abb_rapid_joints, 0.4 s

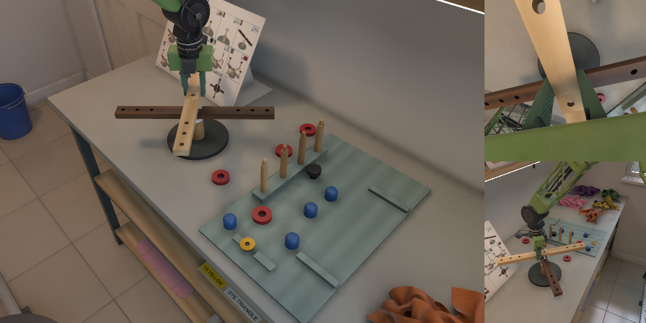R joints -19 38 104 1 38 -48, 795 252 137, -1 1 -100, 92 -40 -1, 35. Torso joints 666. Base. Camera 596 -678 773, 24 68 -69, 93 -35 -2
MoveAbsJ [-18.8,37.8,104.4,0.7,38.1,-48.2], vmax, fine, tool0;
g_MoveTo 35.5;
Set_torso [666.1];
Set_base [0.0,0.0,0.0];

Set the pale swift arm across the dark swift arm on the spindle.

MoveAbsJ [-18.8,39.0,104.9,0.5,36.4,-48.2], vmax, fine, tool0;
g_MoveTo 27.5;
Set_base [0.0,-0.1,0.0];
